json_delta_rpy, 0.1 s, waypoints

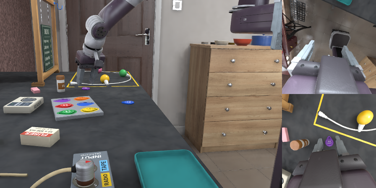R 635 -371 34, 17 -42 -89, -93 -36 -1, 44. L 361 288 203, 0 0 -100, 0 -100 0, 94. Camera 704 541 207, -30 -92 -24, -95 31 2

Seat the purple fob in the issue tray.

{"right": {"position": {"x": 2.5, "y": 0.5, "z": -16.3}, "rotation": {"roll": 0.2, "pitch": 0.1, "yaw": -0.1}}, "left": {"position": {"x": -0.2, "y": 0.6, "z": -0.3}}}
